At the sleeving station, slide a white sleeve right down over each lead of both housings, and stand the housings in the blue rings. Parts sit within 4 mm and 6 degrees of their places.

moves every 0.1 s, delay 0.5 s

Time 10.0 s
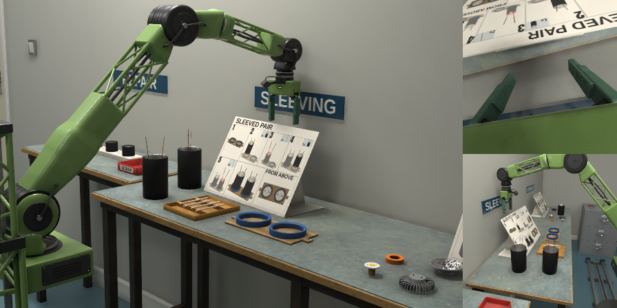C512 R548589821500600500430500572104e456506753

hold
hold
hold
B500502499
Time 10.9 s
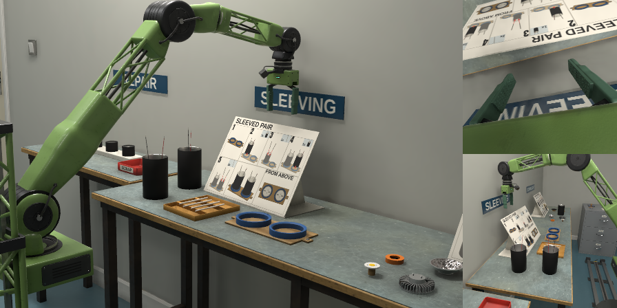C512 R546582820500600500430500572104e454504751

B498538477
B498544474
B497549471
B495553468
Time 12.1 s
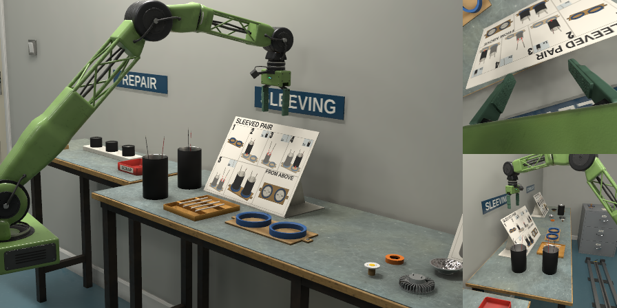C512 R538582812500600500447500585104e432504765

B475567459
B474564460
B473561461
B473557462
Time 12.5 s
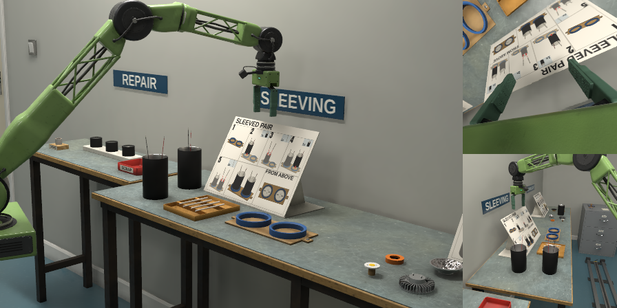C512 R528582806500600500458500591104e416504772

B473553464
B473548467
R500500500 B473544469
B475540472
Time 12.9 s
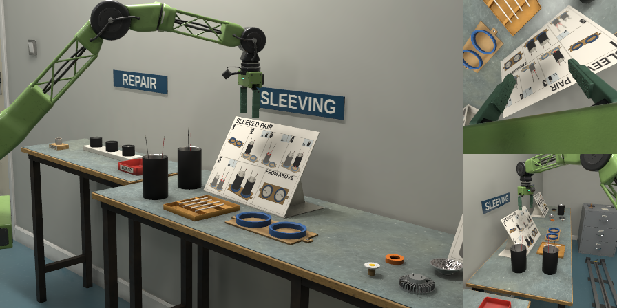C512 R513582798500600500470500595104e398504779

B478535475
B480529479
B483523482
B487518486
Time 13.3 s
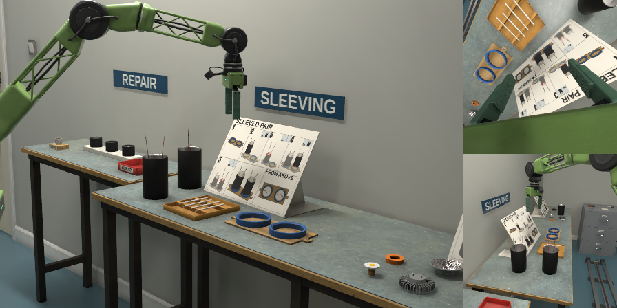C512 R499582791500600500480500598104e383504783

B490513490
B493508494
hold
hold
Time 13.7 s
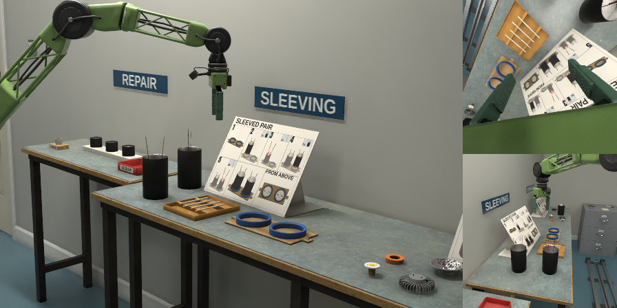C512 R488582786500600500488500599104e372504786

hold
hold
hold
hold
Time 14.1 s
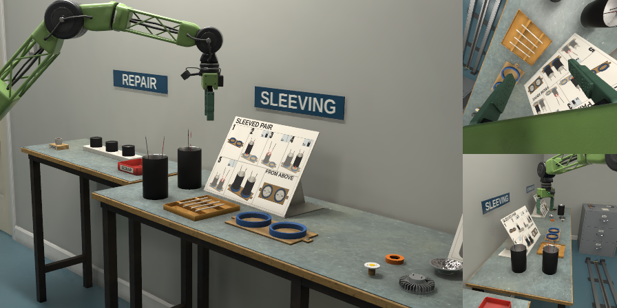C512 R483582784500600500490500600104e369504787

R499504500499499501460
R498510499499497503460
R497520499498495506460
R496528498497493508460
R495536498495491510460
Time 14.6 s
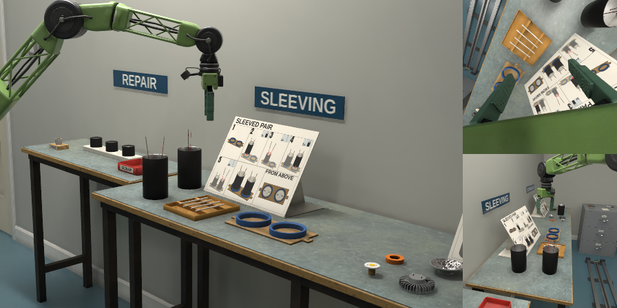C512 R483582784500600500490500600104e369504787

R493541497495490511460
R492544497495489512466
R492544496494488513500
R493543497494488513500
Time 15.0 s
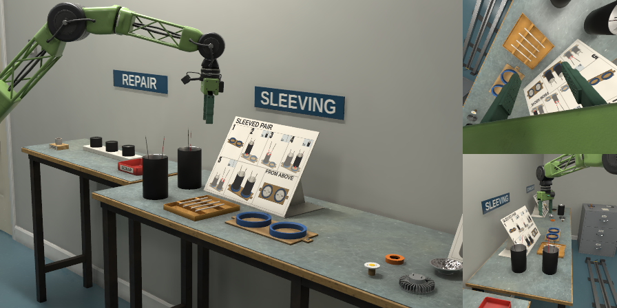C512 R482590783492600497483502598064e373507788

R493543497494489513500
R493543497494489512500
R493543497495489512500
R493542497495489513500
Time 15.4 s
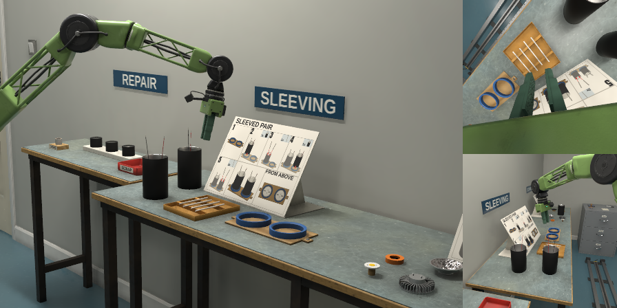C512 R479608782476596486466505594016e382517790

R494542497494489513500
R495538498495490511500
R495530497496492509500
R496520497497494506500
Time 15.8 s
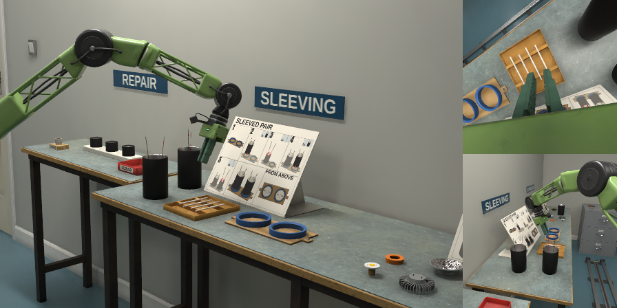C512 R475627780462589473449505586016e392529794

R498513499498496503500
R499504500
hold
hold
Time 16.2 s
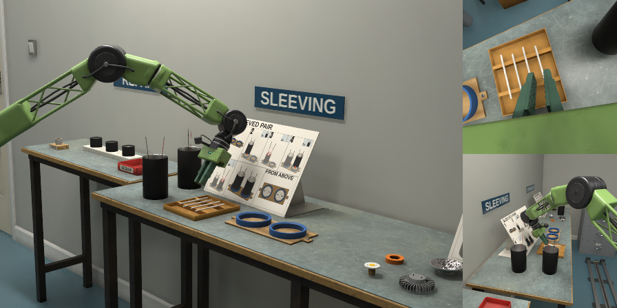C512 R473644779453579460437501577016e400541798

R500500500
R500501500
R499505499
R497511498
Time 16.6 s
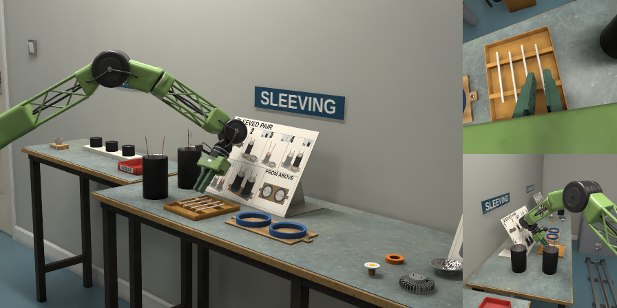C512 R472647779452577457434500575016e402543799

R497516497
R496518497500500501500
R497514498
R499508499
R500503500
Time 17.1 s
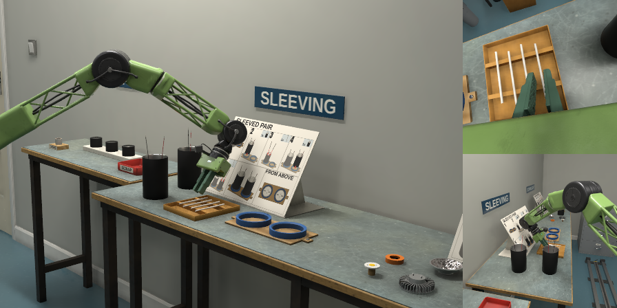C512 R472649778452577457434500575016e402544799

hold
R500500500500500500484
hold
hold
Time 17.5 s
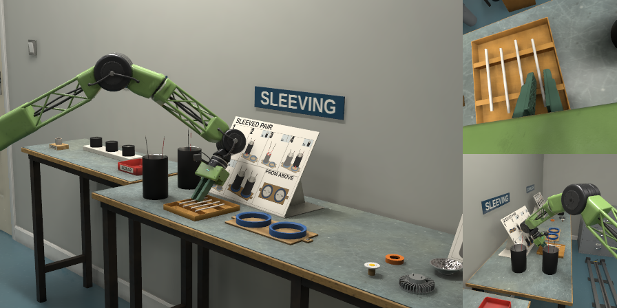C512 R471655777451576457434500575016e403546799

hold
hold
hold
hold
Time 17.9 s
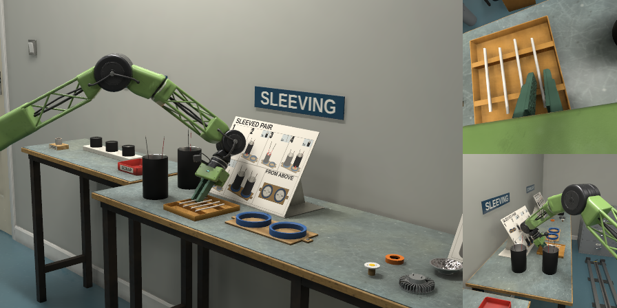C512 R471656777451576457434500575006e404546799

hold
R500495500
R500490500
R500481501501501498500
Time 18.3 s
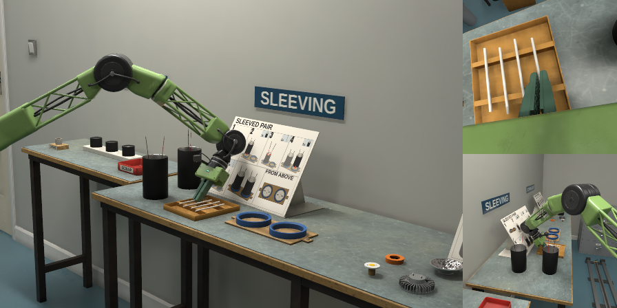C512 R471656777451576457434500575004e404546799

R500474503501502496500
R500467505502504493500
R501465507503506490500
R500463509504508487500
R500463511504509485500
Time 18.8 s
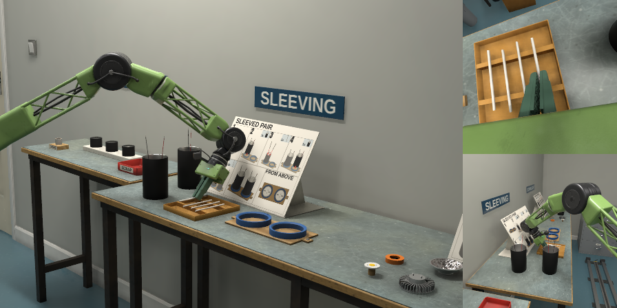C512 R471651778452577458434500575004e402544798

R500464511505509484500
R501464511505509483500
R501463511505509483500
R501463511505509484500
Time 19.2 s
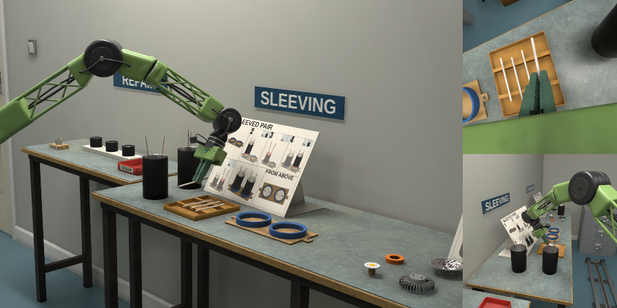C512 R471636781461585465442506581004e393530797

R502463510505510484500
R502464511505510484500
R501463511505509483500
R501463511505509483500
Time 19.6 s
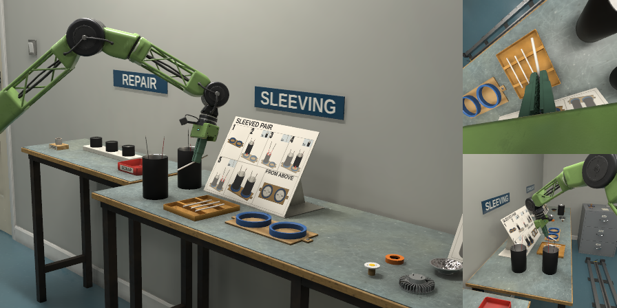C512 R471620786479595475456513589004e379513796

R501463511505509484500
R502466513505509484500
R500472518505510484500
R499479523504510483500
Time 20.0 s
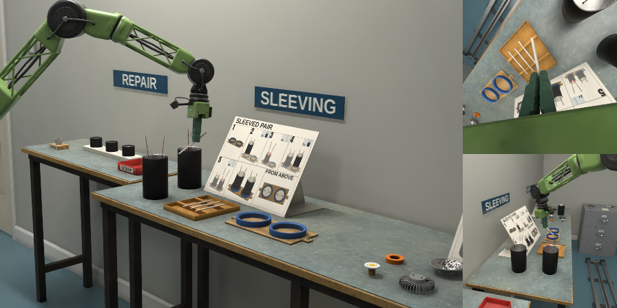C512 R472604790500599484473515595004e364500795

R499487528504509483500
R498492532505509484500
R498496534505509484500
R498496533504509484500
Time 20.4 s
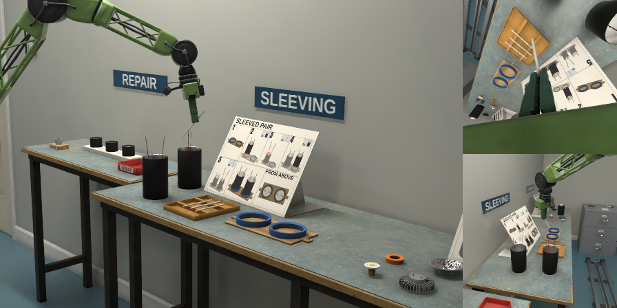C512 R472589796523597490491513599004e349489796

R498496530504508485500
R498497526504507487500
R498497523503507488500
R499498522503506490500
